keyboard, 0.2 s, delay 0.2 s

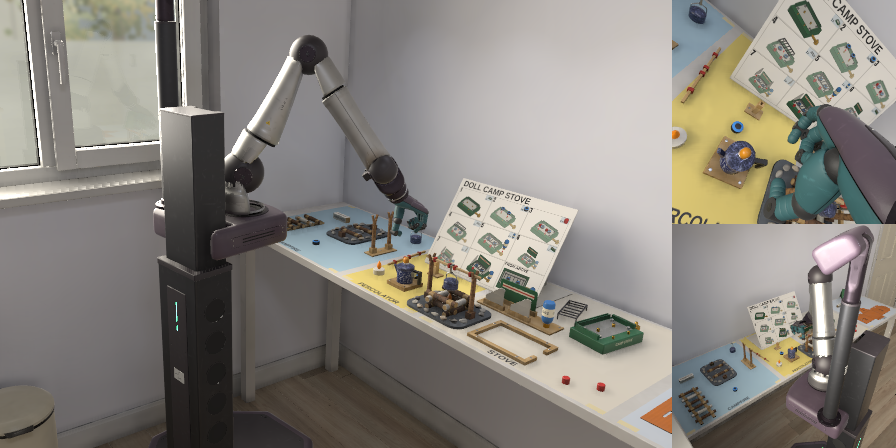R 227 581 1728, 1 100 -1, 83 0 55, 29, tips 16 17 107, 16 77 108, 6 44 74, -10 41 66, -22 40 59. Base. Camera 746, 1 31 95, 100 -4 0

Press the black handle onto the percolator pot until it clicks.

> x1 little 1 -1 1
